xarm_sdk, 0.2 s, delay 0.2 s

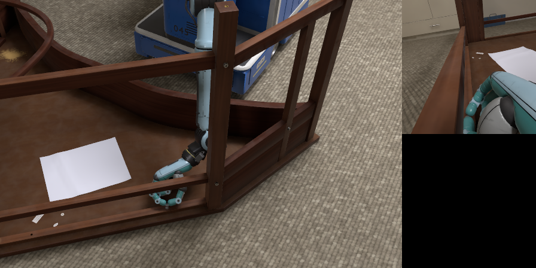R 973 312 51, 60 30 -74, 45 -89 0, 0, tips 21 43 128, 22 64 130, 8 54 75, -12 51 67, -26 50 60. Camera 1666 824 1287, -60 -34 -72, -51 86 2
arm.set_servo_cartesian([972.7, 312.1, 51.1, 180.0, -42.0, 26.9])
arm.set_gripper_position(0)
arm.move_thumb(20.5, 42.6, 128.5)
arm.move_index(22.2, 64.4, 129.9)
arm.move_middle(7.9, 53.9, 74.6)
arm.move_ring(-12.1, 51.3, 67.0)
arm.move_little(-26.1, 49.6, 60.3)

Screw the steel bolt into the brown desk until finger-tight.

arm.set_servo_cartesian([974.7, 313.0, 50.9, 179.9, -42.0, 42.5])
arm.move_thumb(20.5, 41.5, 128.5)
arm.move_index(22.1, 65.4, 129.9)
arm.move_middle(7.9, 53.1, 75.3)
arm.move_ring(-12.2, 51.6, 66.8)
arm.move_little(-25.6, 49.6, 60.2)
